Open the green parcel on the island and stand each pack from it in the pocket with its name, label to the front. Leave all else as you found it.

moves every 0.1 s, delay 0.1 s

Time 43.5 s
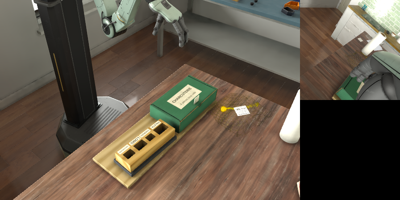C542 R521656525500600500587500452115t519487648i527625649m505626650r484626645e458669572

hold
B500500498
B499500492
B497500483
B495500474
B494500467
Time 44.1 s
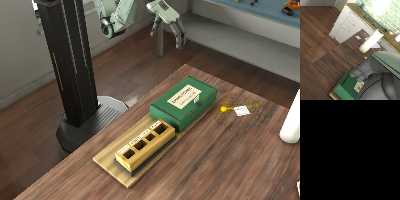C542 R516656521500600500585500448115t519487648i527625649m505626650r484626645e455669570

R498499499 B493500460
R499500499 B492500454
B491500448
B491501444
B490501439
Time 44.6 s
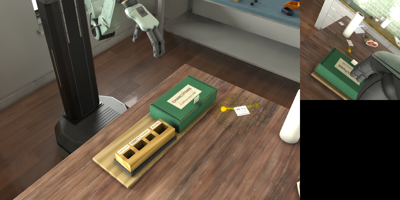C542 R492656505500600500574500433115t519487648i527625649m505626650r484626645e441669564

B489501437
B488501435
B488501434
B489501434
B489501436
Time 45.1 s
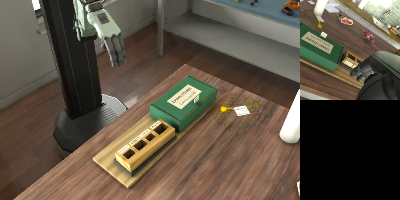C542 R457656491500600500555500417115t519487648i527625649m505626650r484626645e422669561

R500500500 B489501438
B490501441
B491501445
B491501451
B492501457
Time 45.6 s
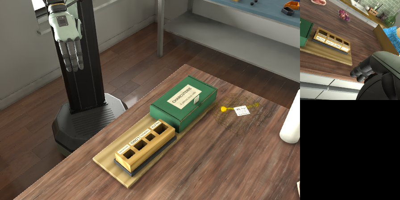C542 R423656486500600500536500407115t519487648i527625649m505626650r484626645e405669562

R501500500 B494500463
B495500470
B496500478
R501500500 B498500486
R502500500 B500500493
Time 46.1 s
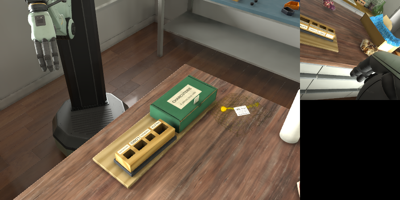C542 R408656486500600500526500403115t519487648i527625649m505626650r484626645e397669564

B507500498
B519500500
B532500500
B543500499
B549500499
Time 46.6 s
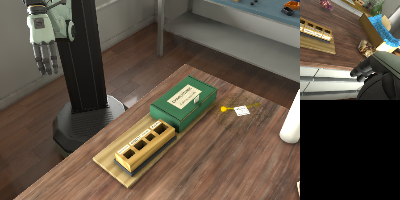C542 R411656475500600500526500403115t519487648i527625649m505626650r484626645e401669552

B550500499
B545500499
B537500499
B525500499
B511500500
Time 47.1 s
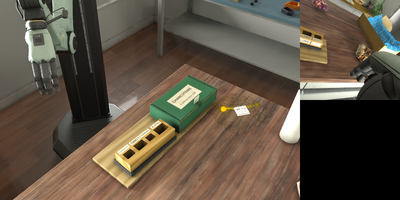C542 R417657452500600500526500403115t519487648i527625649m505626650r484626645e406669530

hold
hold
hold
hold
hold
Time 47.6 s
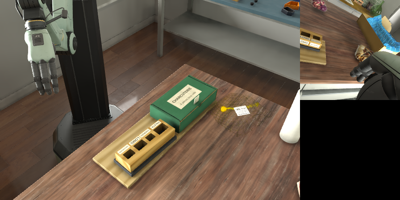C542 R417656453500600500526500403115t519487648i527625649m505626650r484626645e406669530

hold
hold
hold
Ri499500500m500494500r500499500
Ri496500500m500466495r500479501
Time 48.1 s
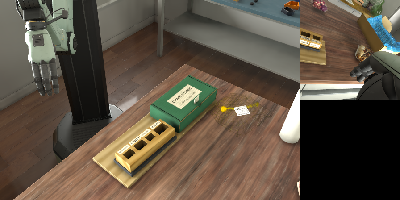C542 R417656453500600500526500403115t519487648i527625649m505624650r484626645e406669530

Ri494500500m501437471r500444487
Ri494500499m502440450r502427452
Rm503465448r503449440
Rm502489469r502480454
Rr501497481
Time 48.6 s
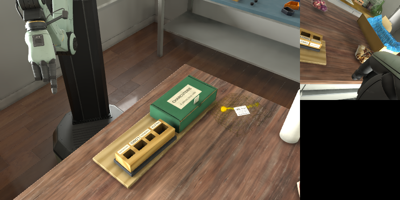C542 R417656452500600500526500403081t519487647i520620650m508554593r486549588e406669530

Rm500499497r501499492
R501501500t500501500i499500500r500500495
R508504500498499499500t500504501i499497500
R517507500495497499500t500508501i500494500
R526509501495495499500t500510501i500491500
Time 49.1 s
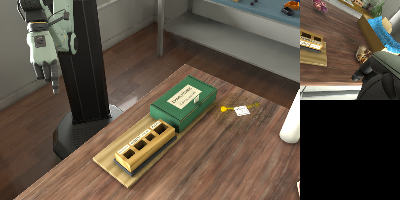C542 R420658452501600497528496404074t520491648i519616650m508553590r486548580e408670533

R533509502496494499500t500511500i500490499
R538508502496493499500t500510500i500490500
R542508503497492498500t500510500i500490500
R546507505498491498500t500511500i500490500
R549506506499490499500t500511500i500489500
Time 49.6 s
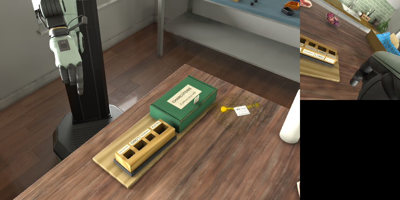C542 R442662453504600491541490409049t520508649i520600650m508553590r486548580e415673539

R551506506500490500500t500511500i500489500
R552505506500490500500t500510500i500489500
R553505506500489499500t500510500i500495500
R553504506501489499500t500510500i500495500
R553503506501489500500t500499500m500500499
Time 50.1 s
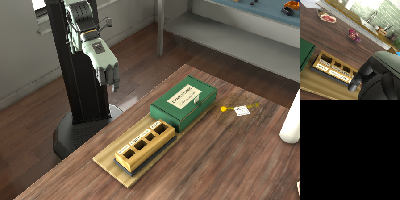C542 R471665456505600493558491419027t520524649i520587650m508553590r486548580e425672539

R554503506501489501500t500503499i501491499m500500498r500501498
R555503506501489500500t500501500i500498500m501500500r500501500
R554503507501489500500t500505500i500499500m500500501
R554503507502489500500t500504500r500500501
R554502506502489501500t500504499i500495499m500500499r500500499
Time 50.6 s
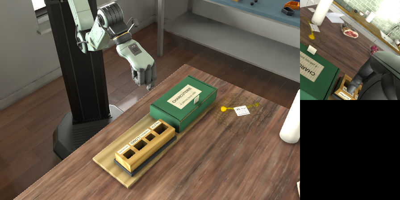C542 R501667460504600496574495433021t520528649i520583650m508552590r486549580e437666534

R552502506501489501500t499500500i499500500m499500500r500499500
R551503506501490500500t499500500m500500501
R548502506501491500500m500500501
R545501506500491501500i500501500
R541501505500492501500
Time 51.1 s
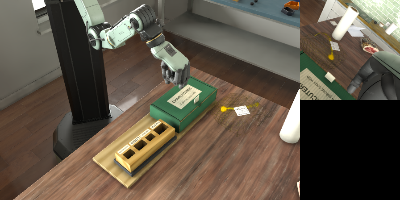C542 R528669463501600499585499448020t519529648i520583650m508552590r486548580e452658530

R536501504501493500500
R530501503500495500500
R522501502500496500500
R512500501
hold
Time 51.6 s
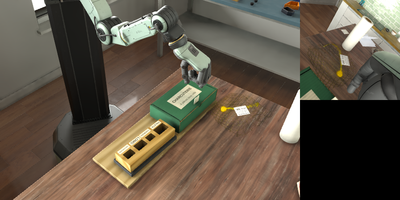C542 R543670465499600500590501456020t519529648i520583650m508552590r486548580e460651528

hold
hold
hold
hold
R502506497500506500500t500503500i500497500
R504513495500513500500t500504500i500495500
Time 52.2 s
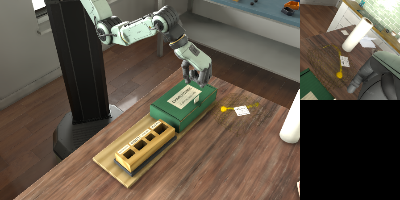C542 R543670465500600500589500455020t519529648i520583650m508552590r486548580e460652528

R505520496500515500500t500504500
R505524496499513500500t500504500i500495500
R503524496499510500500t500503500i500495500
R502522498500506500500t500503500i500495500
R501517499500503499500t500503500i501495500
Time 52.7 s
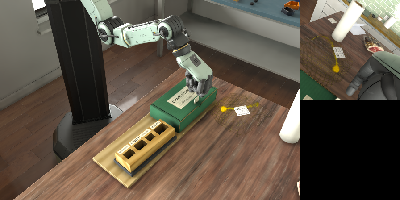C542 R545681462500600500576501436010t519534648i521576650m508552590r486548580e460654533

R500511500t500504500i501495500
R500505500i501495500
R500502500t500504500i500495500
Rt500504500i500495500
Rt500504500i500495500
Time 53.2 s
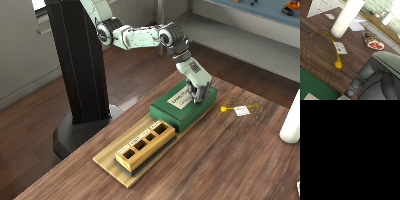C542 R545686462500600500575500434002t519540648i522568650m508552590r486548580e459655533

Rt500504500i501495500
Rt500504500i500498500
Rt500504500i500499499
Rt500504500
Rt500504500
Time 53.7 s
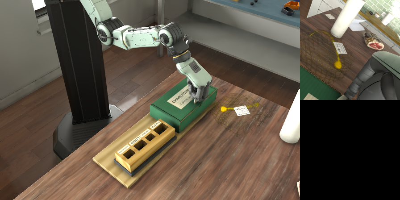C542 R545686462501600500575500434000t520546649i522564651m508552590r486548580e459655533

R498498502499500500500t500501500i501496499
R497495502498500498500t501505498i502489497m500500498r500501499
R497490503497500496500t501511496i503484495m500499496r500500496
R495484504495500494500t501516494i503482493
R493478506492500491500t501517494i502484494m500500496r500500496
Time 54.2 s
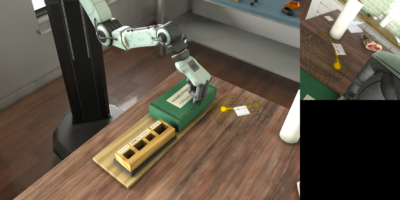C542 R545683463505600496575494434000t520545649i523561650m508552587r486548577e456659536

R490475509491500489500m500500496r500500497
R485472512489500487500m500500496r500500497
R481471516488500486500m500500496r500501497
R476472520487500485500m500500496r500501497
R472475523486500484500
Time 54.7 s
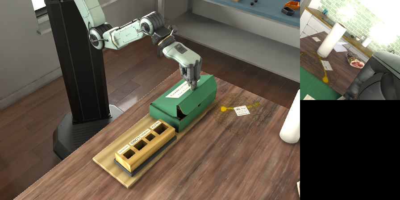C542 R538668468527593476570463439000t520546649i522561650m508552581r486549572e442671549

R470480526486500484500m500500497r500501497
R469485527487499484500
R469492526487499485500m500501498r500501498
R470497525488500486500r500502498
R472501524489500487500
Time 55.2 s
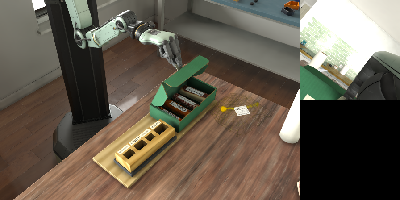C542 R523658481552572454554430453000t520546649i522561650m508552577r486550568e417681572

R475504522490500488500m500502499
R481506517492500490500
R487506511494500493500
R493504506
hold
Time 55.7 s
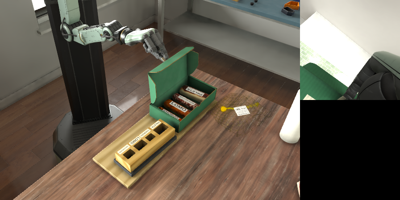C542 R513658490564553444540415465000t520546649i523561650m508554576r486552567e402681586

hold
hold
hold
hold
R500500500t501510497i501491497
R500499500t500502500i500499500
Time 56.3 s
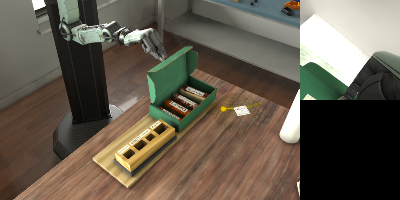C542 R513658491564553444540415465000t520546649i522561650m508554576r486552567e402681586

R499496501t500499500i500501500
R497492502
R495482504503500503500t500500499i500501500
R494474505506499507500t500501499i499503501
R499475499508498510500t500499499i498508502
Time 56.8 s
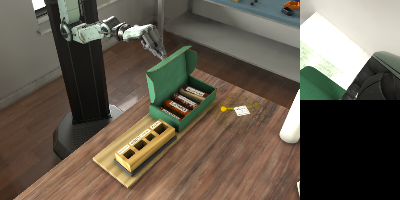C542 R511652492561559447544419461000t520543649i523559650m508554576r486552567e404681584

R507482492509497512500t500494500i498513502m500499505r500498505
R514486487510496512500t500491500i498514500m500499507r500499506
R517490483510495513500i498514500m500500507r500499506
R518492481510494513500t500497500m500500507r500499506
R520494481510494513500t500501500i500503499m500499506r500499505
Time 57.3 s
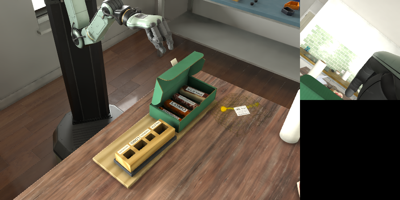C542 R517645485549579464564439453012t519534649i520577651m508554584r486550574e425678561

R521496479509494514500m500499505r500498505
R522497478509494514500t500502500m500500502
R524498477509494514500m500500501
R526499476508493515500
R527499475508493515500
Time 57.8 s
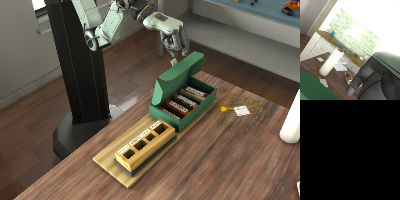C542 R529645474528595484583468454009t520536649i521576650m508553589r486548579e447664536

R526500477507493514500m500500501
R525502478506494513500
R524502479505495512500
R523502481504495511500
R519503484503495509500
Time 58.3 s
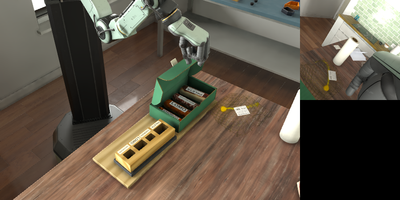C542 R542646462504600499592495462009t520536649i521576650m508553590r486548579e463642520

R510503491502497505500
R503501497
hold
hold
R500509500
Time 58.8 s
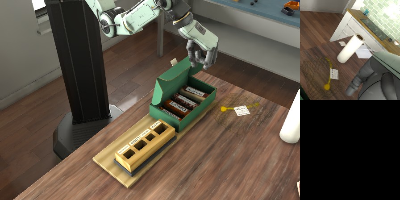C542 R544646460500600501593500464009t520536649i521576650m508553590r486548579e466637518

R500519500
R500529500
R497532502
R486518512
R473500522
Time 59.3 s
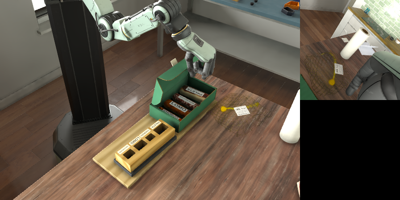C542 R542659462500600501593500464009t520536649i521576650m508553590r486548579e461645522

R466492528
R463494531
R463501531
R464509530
R467519528
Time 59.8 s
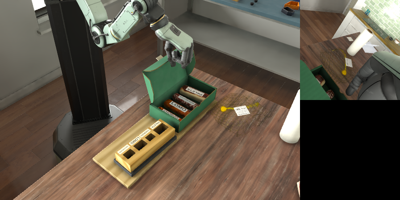C542 R523657478501600499593499464008t520537648i521576650m508553590r486548579e451659532

R470528526t500498500
R473534524
R475536521
R477538519
R478539518
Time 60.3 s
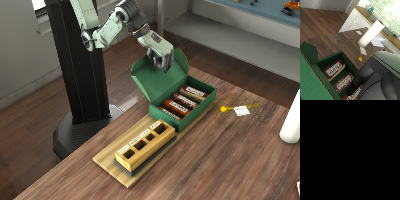C542 R509675491500600500593500464009t519536648i521576650m508553590r486548579e435673548

R479540518t500500501
R480540517t500498501
R487537511
R496533504
R500527500t501500500i500499500
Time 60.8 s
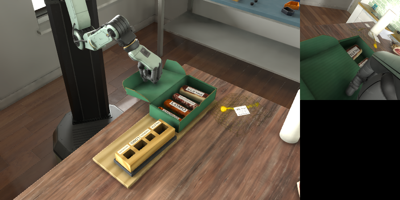C542 R501696498500600500593500464010t519536649i521576650m508553590r486548579e423679562

R501518499
R502503498t500501500
R504490497499499500500
R511476491499495500500
R518468485500490500500i499503501
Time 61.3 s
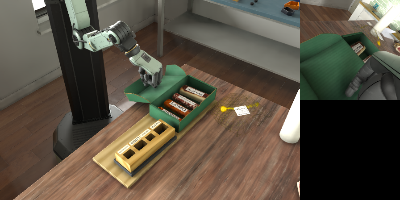C542 R503695496500600499595500467008t519536649i521574650m508553590r486548579e425678560

R522466481501485500500
R522468480500481500500i499503501
R522470479499478500500i500501500
R522474478498477500500
R521482476497476500500i500499500
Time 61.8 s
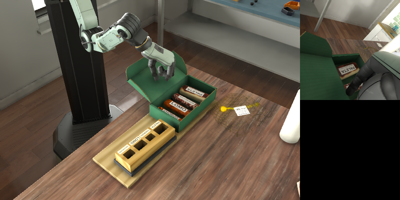C542 R515678485500600498600500503009t519536649i521576651m508553590r486548579e441667537

R519490475496475499500i500499500
R517497475496474499500
R516502476496475498500
R514506477496476497500
R512509479495477497500
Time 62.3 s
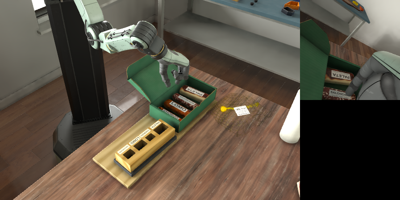C542 R524677471504600492587500550009t519537649i521576651m508553590r486548579e451651520

R510510481495480497500
R508510483496482497500
R506510486497485497500
R504508489498489497500
R502504494499494499500
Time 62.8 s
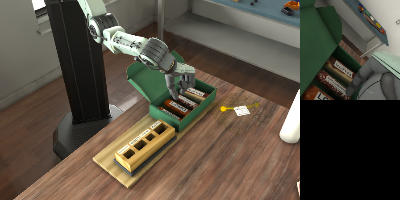C542 R529683462513599489567500574009t519537649i521576651m508553590r486548579e456639512

hold
hold
hold
R510506504498500497500t500498500i500502500
R519512509495500495500t500494500i499506500
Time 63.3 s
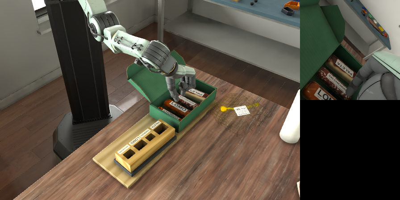C542 R531684462515598488566500575009t519536649i521576651m508553590r486548579e457639512

R525517513494500494500
R527519514494499492500
R525521512494499492500
R521522510495500494500
R512521505497500496500
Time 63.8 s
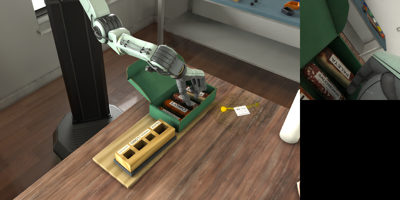C542 R544694468526594478565500576017t519531649i520581651m508553590r486548579e458646520

R504518502
R500513500
R499508500
R499504500
hold
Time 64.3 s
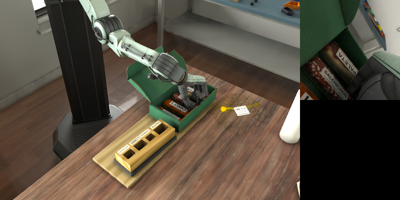C542 R546701468527593477565500576017t519531649i520581651m508553590r486548579e458647521

hold
Rt500501500i500500499
Rt500497500i500503500
R500501500t500496500i499505500
Rt500495500
Rt501495500
hold
